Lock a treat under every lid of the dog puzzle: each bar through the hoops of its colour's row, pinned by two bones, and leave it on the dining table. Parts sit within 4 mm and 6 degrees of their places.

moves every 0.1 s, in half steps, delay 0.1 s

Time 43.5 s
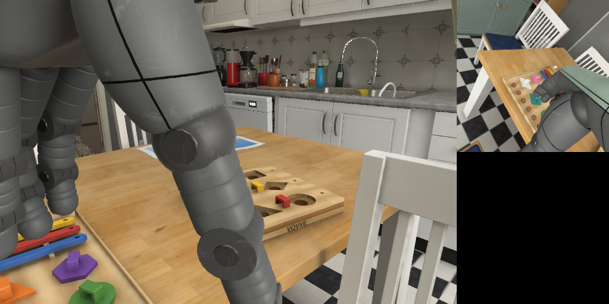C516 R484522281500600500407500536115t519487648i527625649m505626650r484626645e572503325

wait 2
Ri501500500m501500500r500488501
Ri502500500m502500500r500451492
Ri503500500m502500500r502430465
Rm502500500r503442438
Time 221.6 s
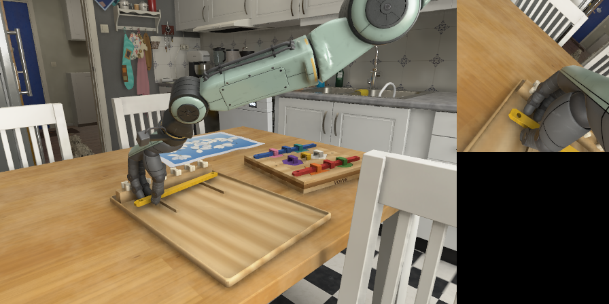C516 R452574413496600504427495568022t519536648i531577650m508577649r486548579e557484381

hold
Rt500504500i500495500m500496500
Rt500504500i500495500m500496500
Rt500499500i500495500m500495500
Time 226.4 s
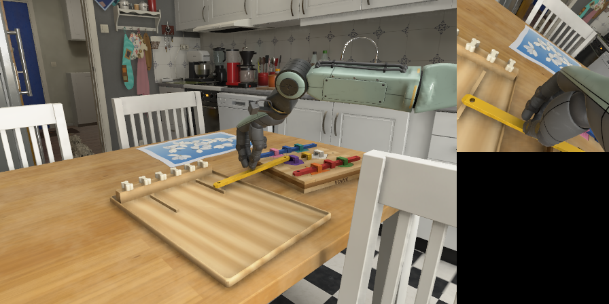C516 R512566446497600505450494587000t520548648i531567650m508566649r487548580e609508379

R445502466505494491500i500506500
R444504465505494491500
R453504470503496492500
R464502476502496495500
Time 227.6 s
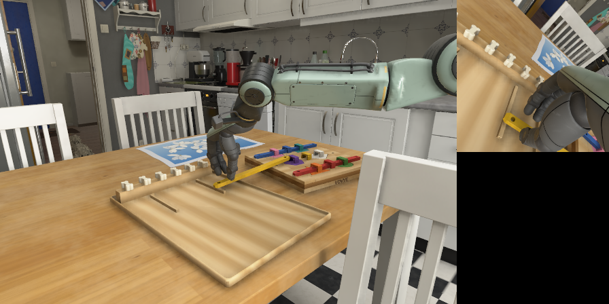C516 R496570436506599511445494583022t520536649i531576650m508577650r487548580e594504380

R502514499
hold
R500500500
hold
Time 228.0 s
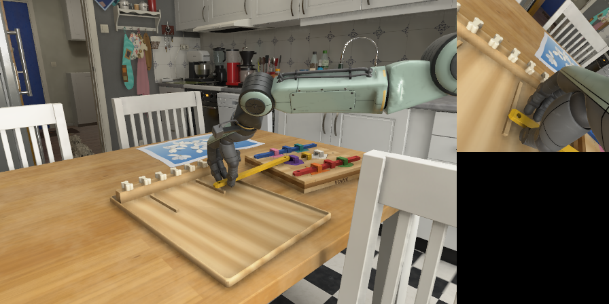C516 R496573436506599511445494583022t520536649i531576650m508577650r487548580e594504381

Rt500503500i500499501m500497500
Rt500506500i500496501m500494500
Ri500495500
Rt500505499i500493499m500494499
Rt500500499i500493499m500499499
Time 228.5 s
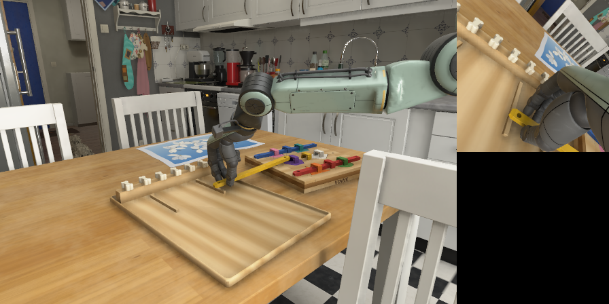C516 R496573436506599511445494583014t520540649i531573651m508573651r487548580e594504381

Rt500506498i500497499m500497498r500500499
Rt501517495i499494498m499493497r500500497
Rt503526491i498491496m499489495r500500496
R499498498t503527491i498489496m499488495r500500496
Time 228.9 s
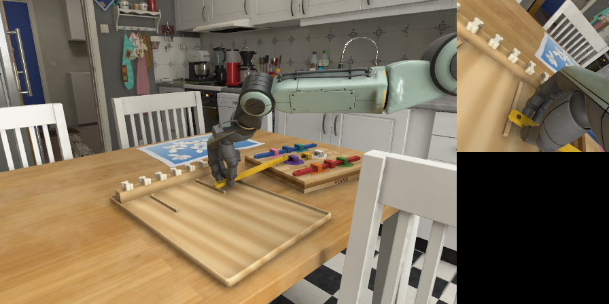C516 R496573436506599511445494583011t519541648i531570650m508571650r487548578e594504381

R494492496498500501500r500500497
R489482494497500503500t503525491i498488496r500500497
R488474496495504509500m499487494r500500497
R489470500492508512500r500501497
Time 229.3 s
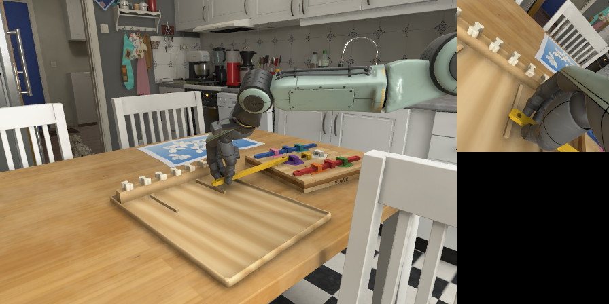C516 R495571435505599510445495584010t520542649i531571650m508571650r487548574e593504381

R494474500492508512500r500501497
R496480502495504509500
R498490501497502503500i497487495r500501497
R498496501
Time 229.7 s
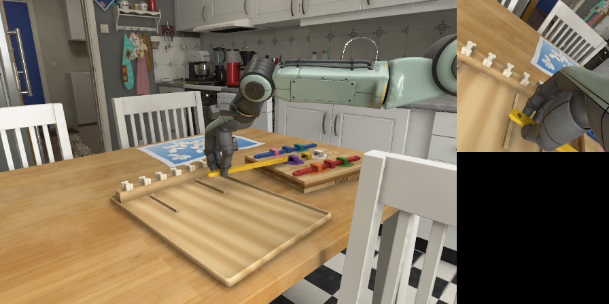C516 R493566435497600504450495586010t520542649i531571650m508571650r487549570e595504381

hold
Rr500502499
R500502500
R502512499502500499500
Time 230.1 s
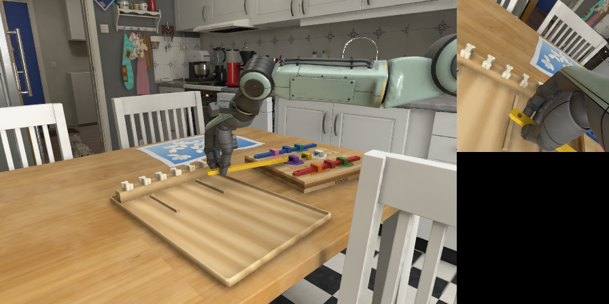C516 R493566435497600504450495587010t520542649i530571650m508571650r486552568e595504381

R506520500503498497500
R512514504
R516504508
R518500512
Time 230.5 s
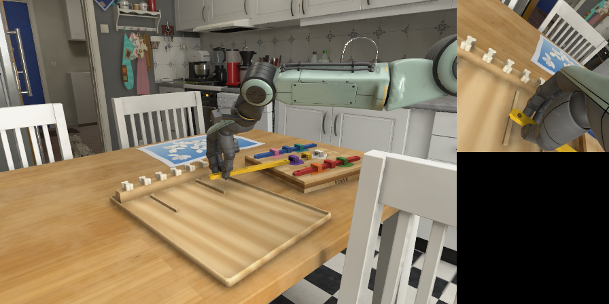C516 R495568436498600505450495586010t520542649i530571650m508571650r486552567e596505381

R518498512
R519500509
R519500509
R517500510
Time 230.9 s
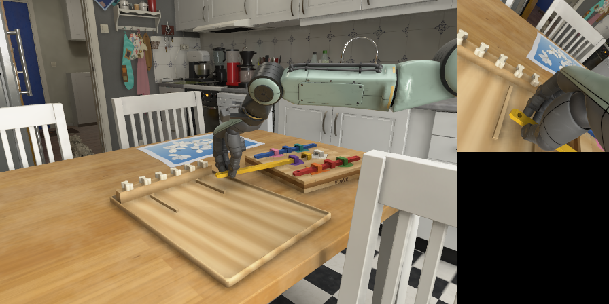C516 R499568438498600505449495586010t520542649i530571650m508571650r486552567e599505380

R515500509
R509500505
hold
hold
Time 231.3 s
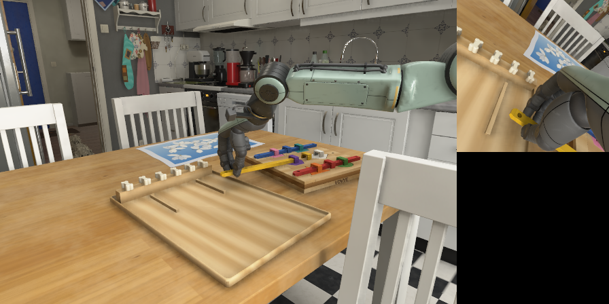C516 R501568440498600505449495586010t520542649i530571650m508571650r486552567e601506380

R503500501
R508500503
R517500510
R526498515
R534498520
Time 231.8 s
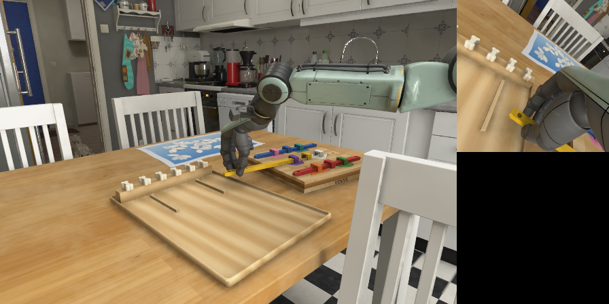C516 R505568442498600505449495586010t520542649i530571650m508571650r486552567e603506380

R542500524
R553502528
R559500534
R562500535
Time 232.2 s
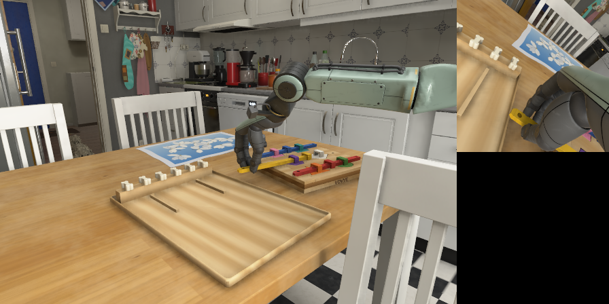C516 R514568447498600505449495586010t520542649i530571650m508571650r486552567e609507379

R562500535
R562500535
R558500535
R549500530
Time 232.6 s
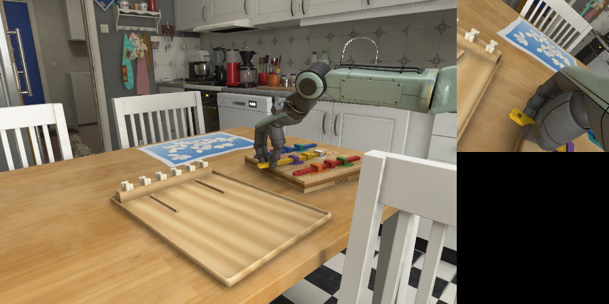C516 R528568455498600505449495586010t520542649i530571650m508571650r486552567e616508376

R540500523
R528500516
R522500511
R513500505t502525491m500488495
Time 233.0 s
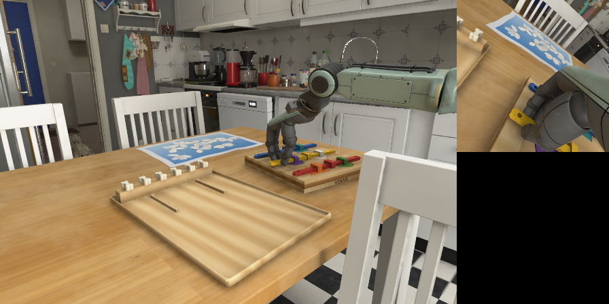C516 R536568460498600505449495586010t520542649i530571650m508571650r486552567e619509375

R503500503
hold
hold
Rt501519494i499490497m499491496
Rt500506498i500497499m500497499
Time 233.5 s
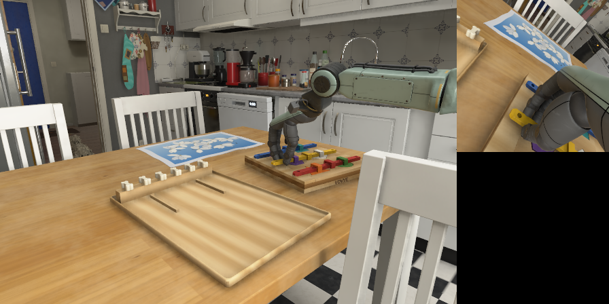C516 R537568460498600505449495586010t520542649i530571650m508571650r486552567e620509374

Rt500499500i500501500m500501500
hold
Ri499501500m500501500
Rt500499500
Rt500497500i500503500m500503500
Rt500495499i500505499m500505499r500498503
Rt500495500i501504500r500497507
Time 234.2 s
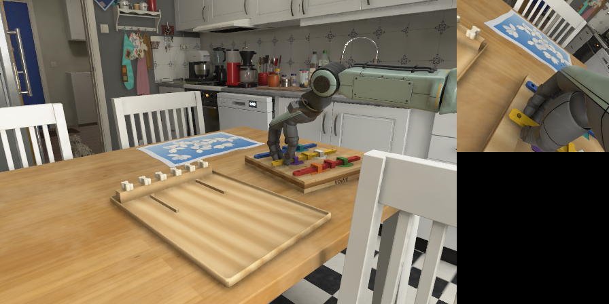C516 R537568460498600505449495586017t519539649i530575650m509575650r486552568e620509375

Rt500496500i501501500m500501500r500497508
R500496500t500499500r500499507
R497476499r500500505
R489458500r500500503
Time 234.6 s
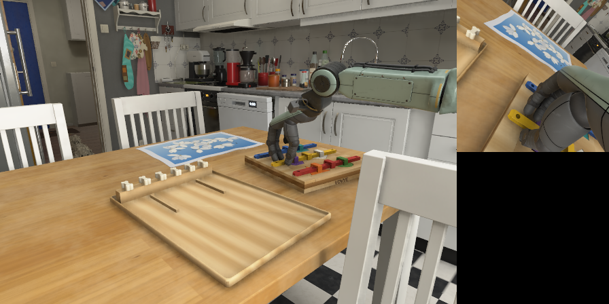C516 R537567460498600505450495586023t519535648i531577650m509577650r487549577e620509374

R457458500500496500500r500500502
R422470500497492499500t500501501
R403480501497490499500
R397488502497488499500
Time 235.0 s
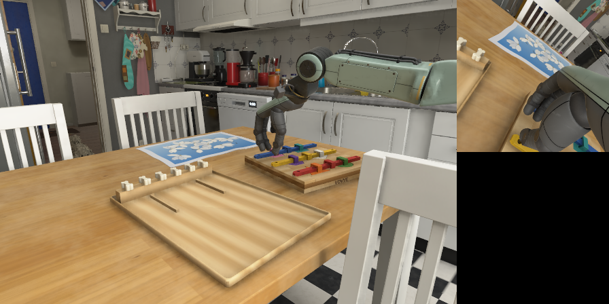C516 R525559460498600504446495584022t519535649i531577650m509577650r487549579e614508379

R398492499497488499500
R400492500497490499500
R400494500496490500500
R400496500496490502500
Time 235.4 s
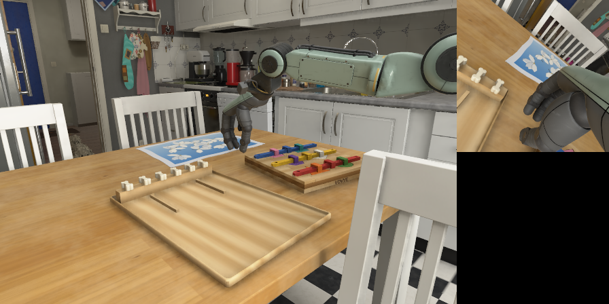C516 R499558460500600502438499579022t519536649i531577650m509577650r487549580e593502391

R405502500498490501500
R416508500498490501500
R439514499
R465518499501496502500
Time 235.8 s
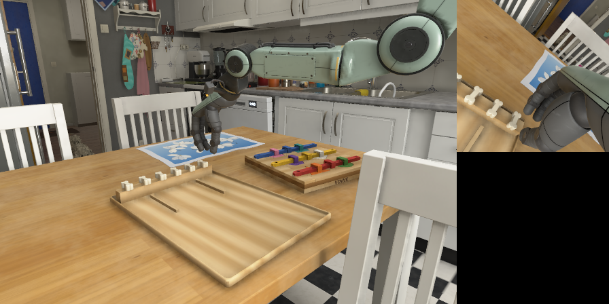C516 R481559460501600500433501575022t519536649i531577650m509577650r487549580e578494397

R485514500
hold
hold
hold
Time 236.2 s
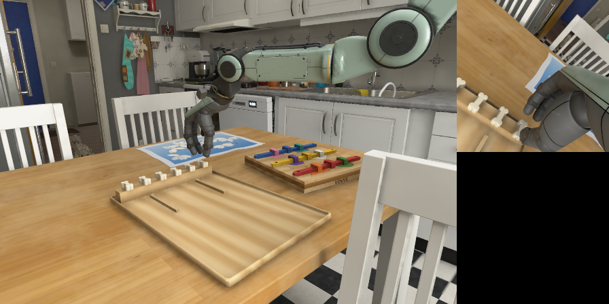C516 R479561460500600500433500574022t519536649i531577650m509577650r487549580e577493398

R502512499t500499500i500501500
R502524499t500495500i500504500m500504500
R502526499t500493500i500507500m500507500
R500522500500498500500
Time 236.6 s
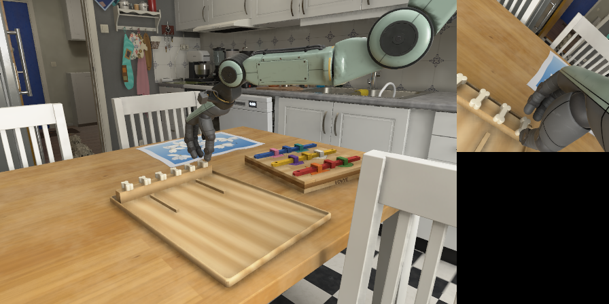C516 R479564460500600500433500574027t519533649i531579650m509579650r487549580e577493398

R500520500
R500516500
R500510500
hold
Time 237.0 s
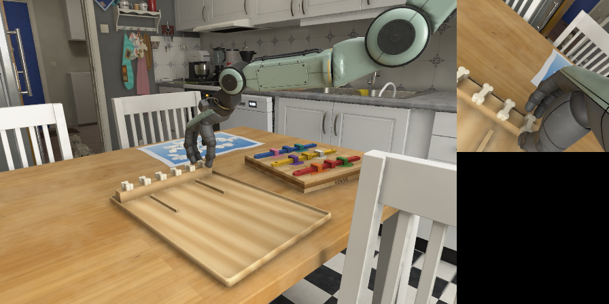C516 R479569460500600500432500573036t519529649i531584650m509584650r487549580e576493399

hold
hold
Rt500507500i500496500m500496500
Rt500508500i500495500m500494500
Rt500508500i500495500m500494500
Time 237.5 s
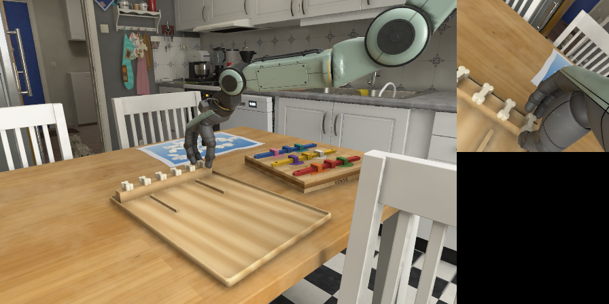C516 R479569460500600500432500573029t519533649i531581650m509581650r487549580e576493399

Rt500501499m500499499
Rt501507498m499497498
Rt501511497i499497499m499496498r500500497
Rt501514496i499495498m500494498
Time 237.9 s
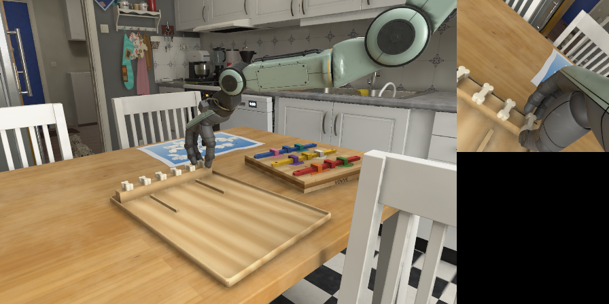C516 R479569460500600500432500573028t519533649i531580650m508580650r487549579e576493398

Rt501513497r500500496
R500490500r500500497
R500472500r500500497
R503456501500502500500r500500497
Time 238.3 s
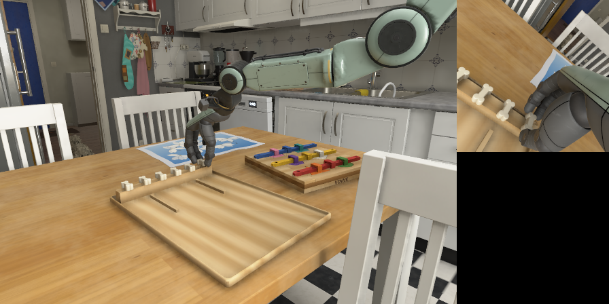C516 R479567460500600500432500573026t519534649i531580650m508580650r487549575e576493398

R506448504500504500500
R525450513500514500500r500501497
R557458528499532498500
R579472539497544499500r500501497
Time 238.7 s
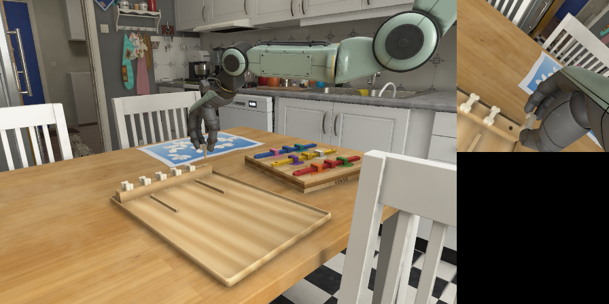C516 R486555463500600500442500581026t519534649i531580650m508580650r487550571e581496396

R587484544500548500500
R590494545500552500500r500501498
R590500545499552498500
R591502547501552497500
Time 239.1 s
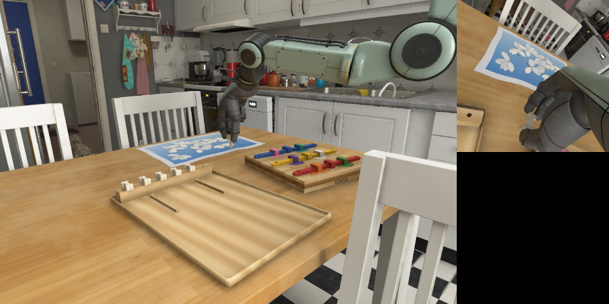C516 R503553472499600500472500596026t519534649i531580650m508580650r487551568e587499395

R593502546501552497500
R593500546499552498500
R593500546499552498500
R590502545501552497500
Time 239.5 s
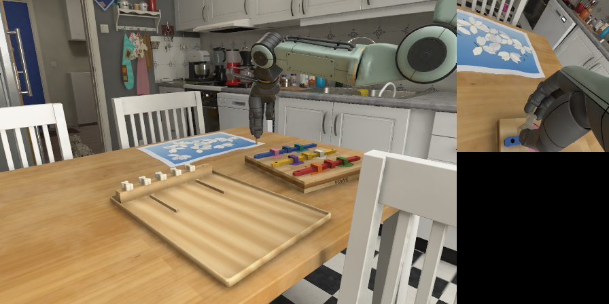C516 R523553482499600500511500599026t519534649i531580650m508580650r487551568e591500397

R590502545501552497500
R591502547499550498500
R591502547499550498500
R593502546499552498500
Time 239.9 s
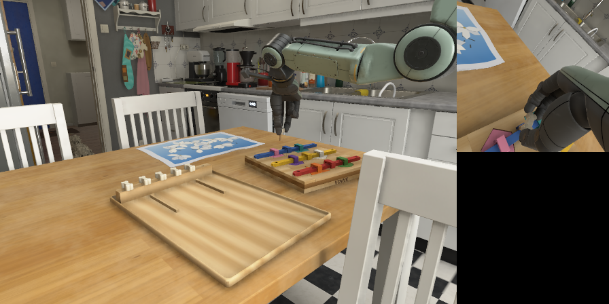C516 R545553493499600500552501585026t519534649i531580650m508580650r487551568e593499403

R593502546501552497500
R587506544501550497500
R581514540499546498500
R566520533499536498500
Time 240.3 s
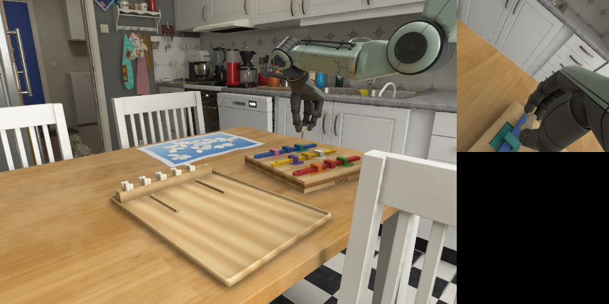C516 R563554501499600500578501563026t519534649i531580650m508580650r487551568e594497409

R543524521501524497500
R522520511501514497500
hold
R500500500500500500500
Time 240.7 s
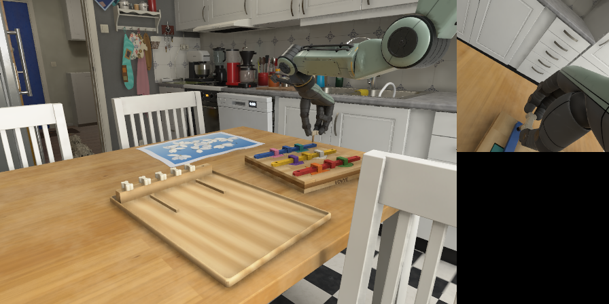C516 R571558506500600500587500549026t519534649i531580650m508580650r487551568e594494415

hold
hold
R498504501501500497500
R497506499502502495500
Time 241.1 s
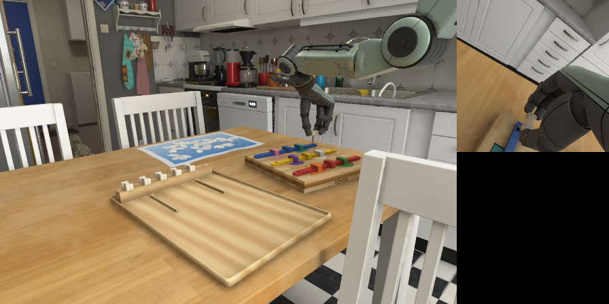C516 R571558506500600500587500550026t519534649i531580650m508580650r487551568e594494415

R497510499
R497514499499500498500
hold
R502502499
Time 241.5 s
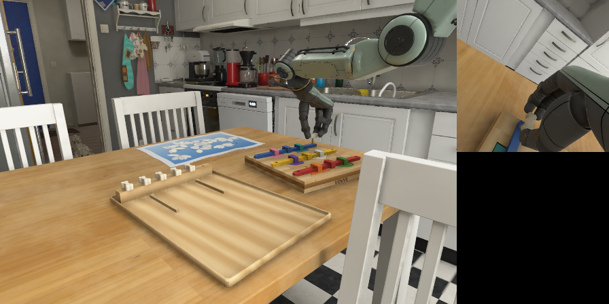C516 R570561505503600500587497549026t519534649i531580650m508580650r487551568e593493416

hold
hold
R497506499
R497512499
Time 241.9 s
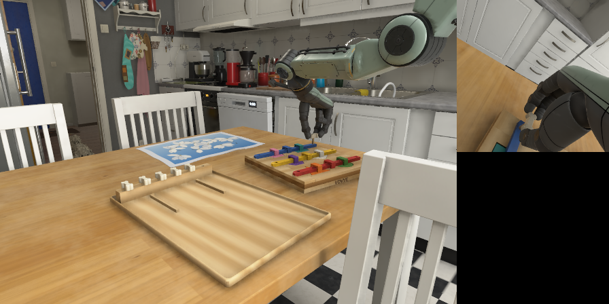C516 R571561505503600500587497549026t519534649i531580650m508580650r487551568e593493416

R499516498t500511498i499494499r500501499
R500518500
R500516500
R500514500
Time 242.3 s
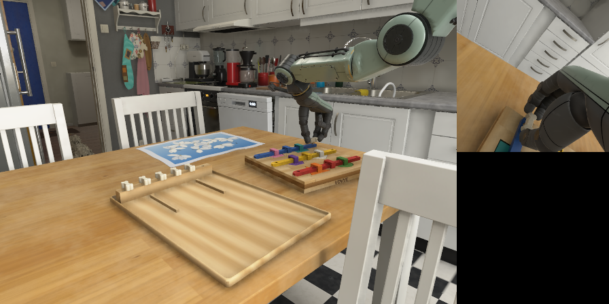C516 R571565505503600500587497549026t519534649i531579650m508580650r486552567e592492417

hold
hold
Rt501509498i499496499m500496499
Rt500503500i500499500m500499500
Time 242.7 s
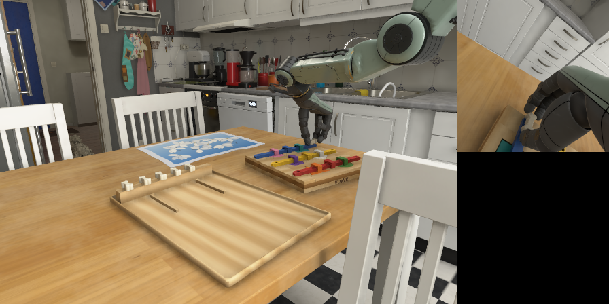C516 R570566505502600500587498549026t518534649i531579650m508580650r486552567e592492417

Rt500499500i500501500m500501500
hold
Rt500499500
Rt500498500i500501500m500501500
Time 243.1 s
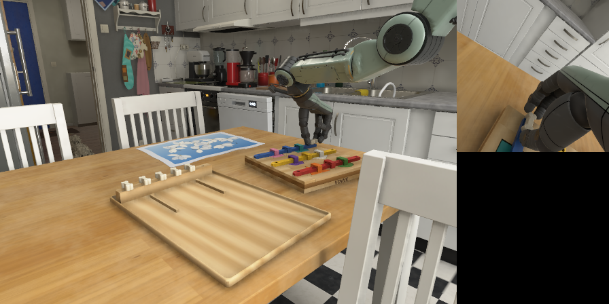C516 R571566505502600500587498549029t518534649i531581650m508582650r486552567e592492417

Rt500496500i500503500m500503500
Rt500493500i500505500m500505500
Rt500493500m500503499
Rt500494500i500501500m500500499
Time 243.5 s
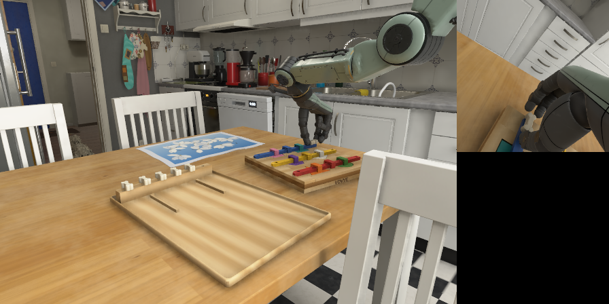C516 R570566505502600500587498549037t518530649i531586650m508586650r486552567e592492417

R499498498i500498500m500498500
R494478496500498500500
R484458492500492500500r500499502
R453462474500476500500t501501500r500497507
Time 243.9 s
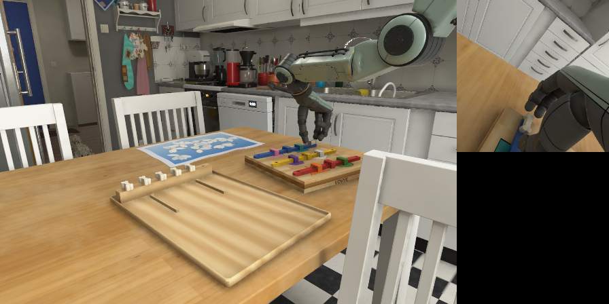C516 R569561505502600500586498551039t518526649i531584650m508584650r487552568e592493415

R422476457500458500500t501502500i499500500r500497508
R405486448500450500500t501503500r500498508
R403494449500450500500r500500505
R405500448500452500500r500500504
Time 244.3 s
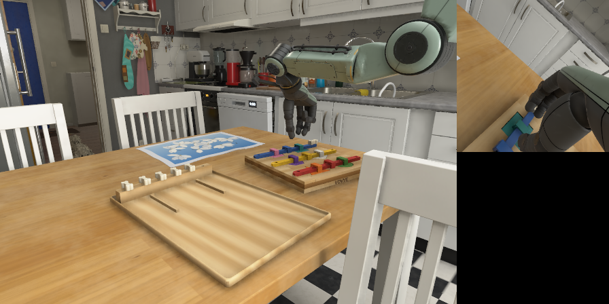C516 R552557495502600501566497575037t519528649i531584650m508584650r487548577e592497407

R405500448499450503500
R405500448499450503500
R405498448499450503500
R405498448498450501500
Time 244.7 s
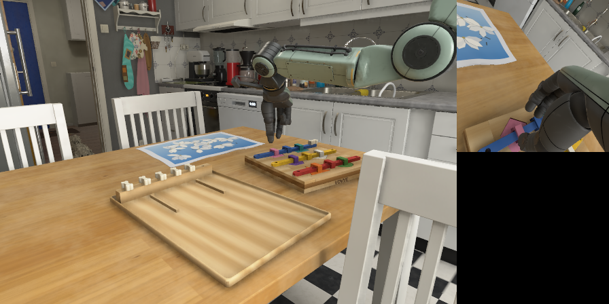C516 R531557484502600502534498594037t519528649i530584650m508584650r487548580e590499399

R403498449499450503500
R404498451499450503500
R406498450496452502500
R403498449496450502500
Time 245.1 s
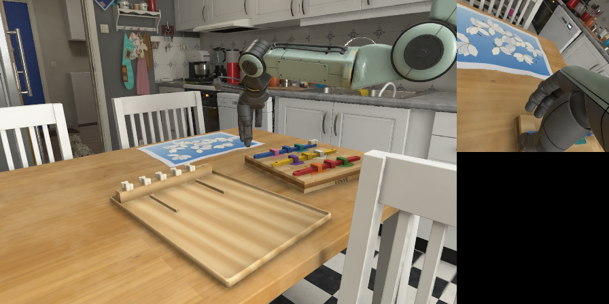C516 R509557473501600502496498600037t519528649i530584650m508584650r487548580e587499395

R403498449499450503500
R404500451499450503500
R404502451499450503500
R407504454499454503500
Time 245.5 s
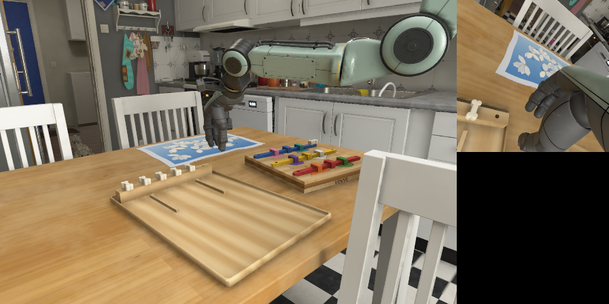C516 R488557461501600501458499591037t519528649i530584650m508584650r487548580e581497394

R417512456496458502500
R439518469496468502500
R462522481499480503500
R484514492
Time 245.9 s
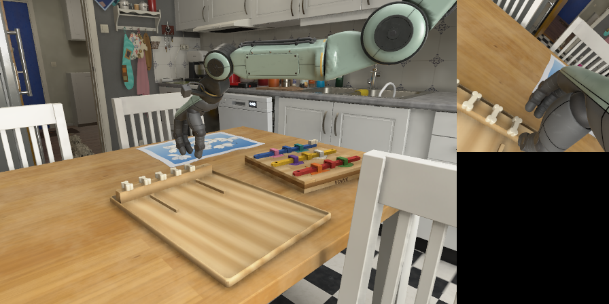C516 R472560453501600500434501576037t519528649i530584650m508584650r487548580e572491396

R497504499
hold
hold
R501514502500498500500
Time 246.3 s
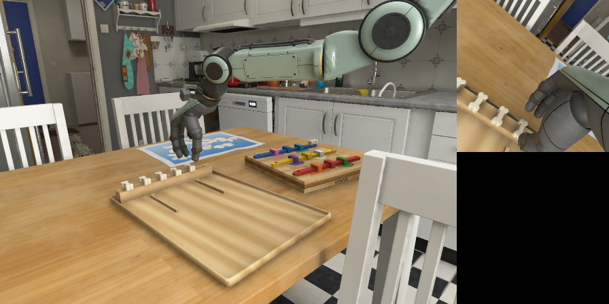C516 R471561452500600500433500574037t519528649i530584650m508584650r487548580e571491396

R500526500
R500526500
R500520500
R502518499
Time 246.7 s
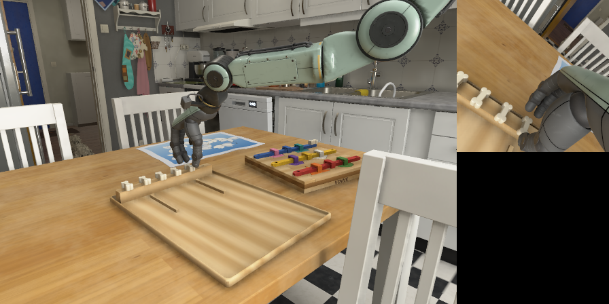C516 R471566452500600500432500574037t519528649i530584650m508584650r487548580e570490397

R502516499
R500510500
hold
hold
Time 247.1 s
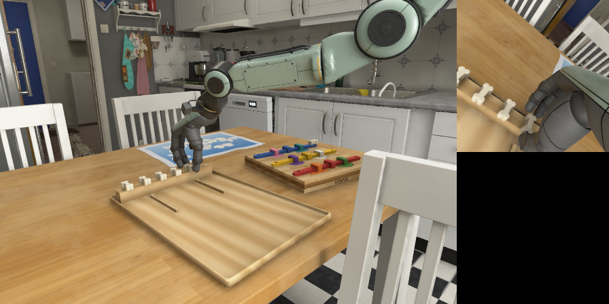C516 R471569452500600500432500574037t519528649i530584650m508584650r487548580e570489397

hold
Rt500504500i500496500m500496500
Rt500505500i500494500m500495500
Rt500505500i500494500m500495500
Rt501500500i500494500m500495500
Rt501503499i500498499m500499499
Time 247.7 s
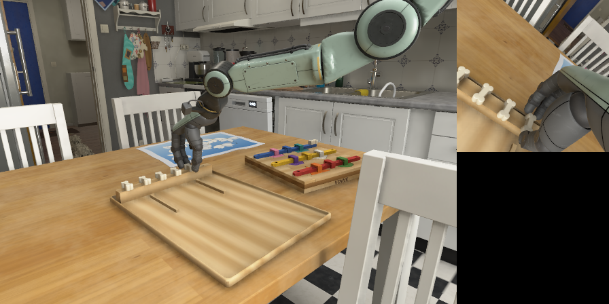C516 R471569452500600500432500574029t519531649i531579651m508580650r487548580e570489397

Rt501508498i500498499m500498499r500500498
Rt501513497i499497498m499497498r500500496
Ri499495499
R500488500i499494499m500496499r500500496
